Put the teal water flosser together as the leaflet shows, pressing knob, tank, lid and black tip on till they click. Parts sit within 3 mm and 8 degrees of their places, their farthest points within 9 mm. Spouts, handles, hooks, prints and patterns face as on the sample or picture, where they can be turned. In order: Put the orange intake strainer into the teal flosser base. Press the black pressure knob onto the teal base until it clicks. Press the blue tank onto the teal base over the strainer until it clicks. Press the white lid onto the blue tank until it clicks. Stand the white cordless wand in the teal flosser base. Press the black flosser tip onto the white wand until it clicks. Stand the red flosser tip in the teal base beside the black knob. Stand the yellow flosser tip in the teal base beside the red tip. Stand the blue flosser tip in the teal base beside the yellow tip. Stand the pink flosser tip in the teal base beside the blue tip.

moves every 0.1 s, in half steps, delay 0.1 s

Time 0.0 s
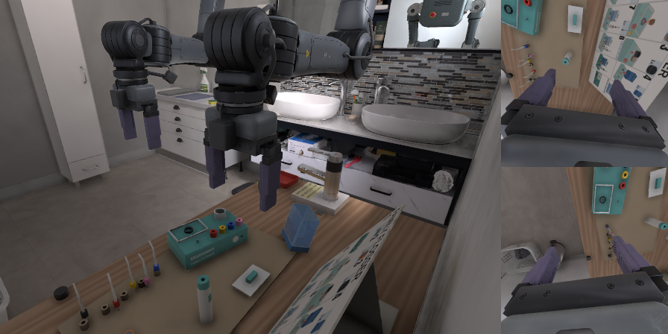C523 R438552407500600500576500435094e467504493 L497552347500600500576500435094e553504417

hold
B500498503
B498491512
B496483525
B495474537
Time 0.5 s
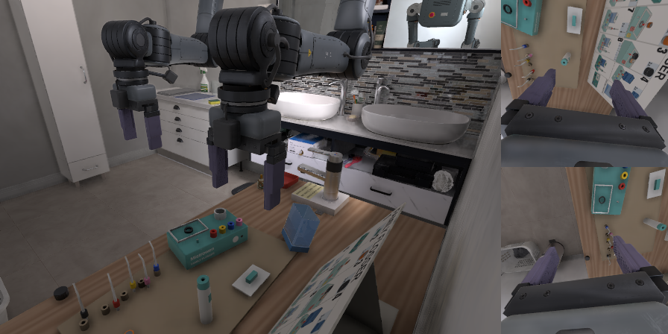C523 R439552407500600500579500438094e464504493 L500552348500600500579500438094e554504421

B495467547
B494460556
B493455563
B493451569
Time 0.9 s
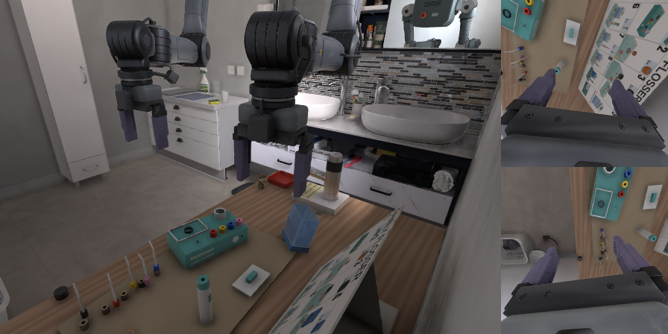C523 R442552405500600500588500452094e453504495 L513552358500600500588500452094e553504439

B493448572
B493447574
B493448574
B493450572
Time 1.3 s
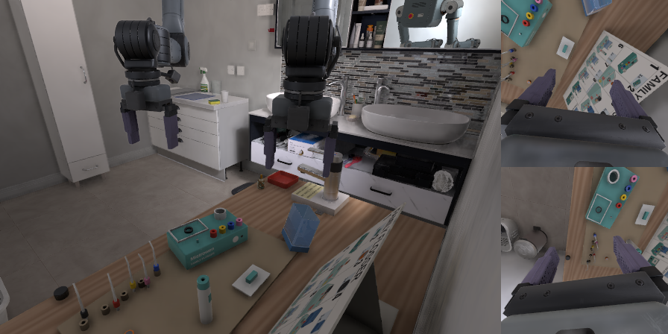C523 R446552405500600500596500471094e440504495 L524552372500600500596500471094e549504456

B493452568
B493457561
B494463553
B495469544
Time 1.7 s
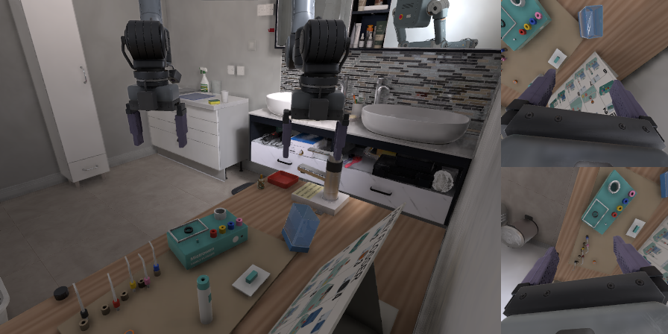C523 R450552404500600500600500491094e426504491 L533553389500600500600500491094e540505477

B496477533
B498485521
B499494510
B501499507
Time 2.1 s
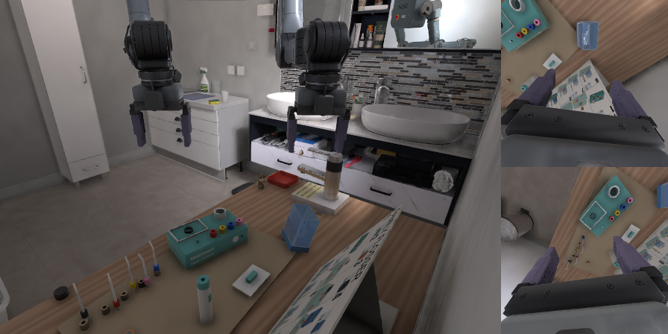C523 R452552404500600500600500500094e419504488 L537552396500600500600500500094e534505487

B503501513
B506501526
B509501538
B511501549
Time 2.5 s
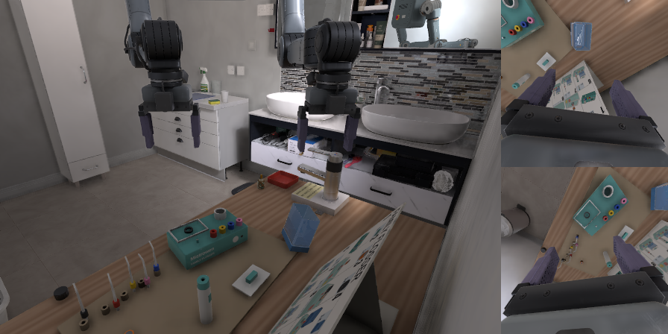C523 R462552401500600500600500507094e423504482 L547552399500600500600500507094e537504489

B512501558
B514501565
B515501570
B516502573
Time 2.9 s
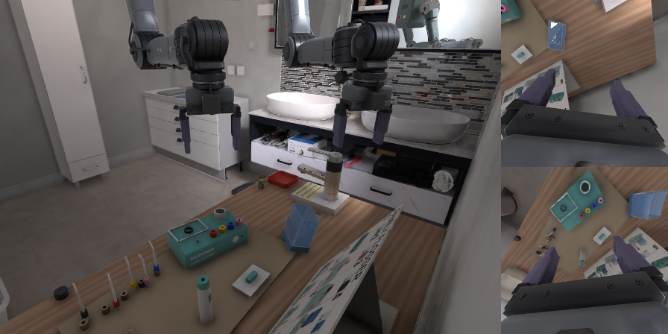C523 R487552395500600500596500527094e433504467 L571552410500600500596500527094e544504496

B517502574
B517502574
B516502572
B514502567
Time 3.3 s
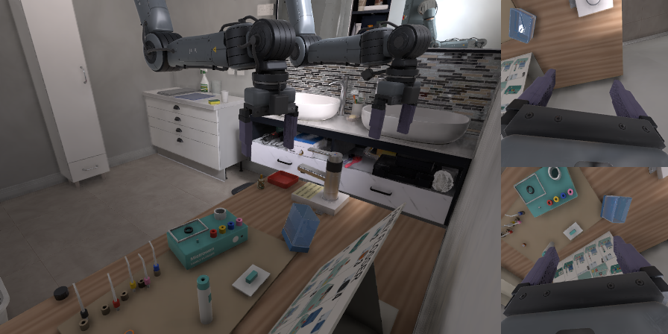C523 R514552395500600500589500546094e444504456 L593552426500600500589500546094e549504504

B513502560
B512501552
B510501542
B507501532
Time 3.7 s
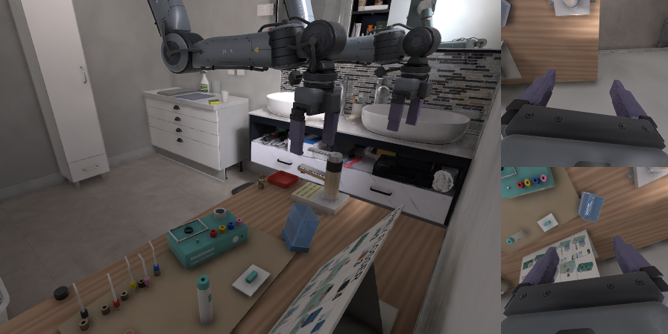C523 R540552399500600500579500562094e462504445 L611552445500600500579500562094e553504514

B504500520
B502500509
hold
hold
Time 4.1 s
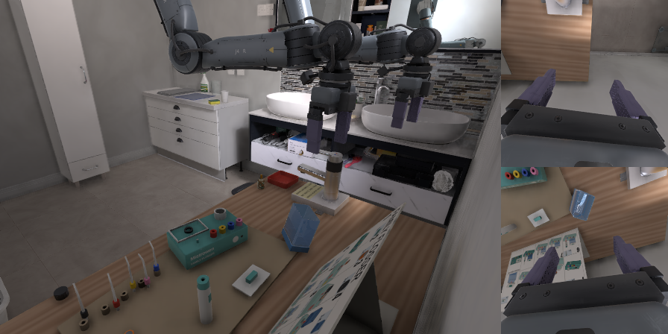C523 R545552401500600500576500565094e465504443 L614552450500600500576500565094e553504516

hold
hold
hold
R500504500 L500504500
R500514500e500514500 L500514500e500514500
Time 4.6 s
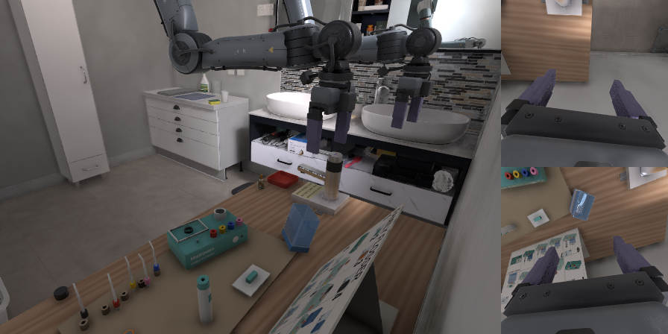C523 R545552401500600500576500565094e465504443 L614552450500600500576500565094e553504516

R500528500e500530500 L500528500e500530500
R500542500e500540500 L498542500e500540500
R500550500e500542500 L500550500e498542500
R500548500e500542500 L500550500e498542500
